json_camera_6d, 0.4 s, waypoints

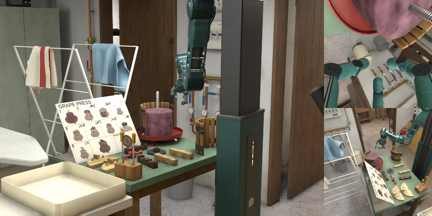R 104 -49 2462, -10 60 79, -30 -78 55, 37, tips 0 -27 152, 23 13 153, -23 13 152. Base. Camera 621, 0 -98 -18
{"arm": {"position": [0.104, -0.049, 2.462], "rotation": [-0.950, 0.182, -0.254, -0.297, -0.779, 0.553], "gripper": 0.037, "thumb": [0.000, -0.027, 0.152], "index": [0.023, 0.013, 0.153], "middle": [-0.023, 0.013, 0.152]}, "base": [0.000, 0.000, 0.000]}

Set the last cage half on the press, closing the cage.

{"arm": {"position": [0.135, -0.036, 2.404], "rotation": [-0.666, 0.525, -0.530, -0.744, -0.521, 0.419], "gripper": 0.037, "thumb": [0.000, -0.026, 0.153], "index": [0.022, 0.013, 0.153], "middle": [-0.023, 0.014, 0.152]}, "base": [0.000, 0.000, 0.000]}
